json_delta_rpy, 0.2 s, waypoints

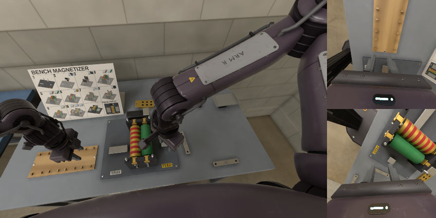R 320 -42 1008, 0 -1 -100, 78 62 -1, 38. L 349 328 942, 0 0 -100, 100 2 0, 33. Base. Camera 128 -7 1510, 58 -7 -81, -12 -99 0

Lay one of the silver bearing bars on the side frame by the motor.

{"right": {"position": {"x": 25.1, "y": -43.3, "z": -20.0}, "rotation": {"roll": 0.1, "pitch": 0.2, "yaw": 16.5}}, "left": {"position": {"x": 0.2, "y": 0.1, "z": -0.1}, "rotation": {"roll": -0.2, "pitch": 0.2, "yaw": -0.5}}, "base": {"forward": 0.2, "left": -0.1, "turn_left": 0.0}}
